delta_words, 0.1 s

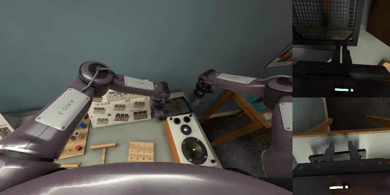R 352 640 422, 0 100 -1, 19 -1 -98, 36. L 72 636 326, 0 100 0, 19 0 -98, 5. Base. Head 0 52. Camera 1507, 0 79 61, 100 0 0

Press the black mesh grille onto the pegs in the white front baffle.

R right 0 L left 2 near 1 tipaway 0 open 2 B500500500 E499500
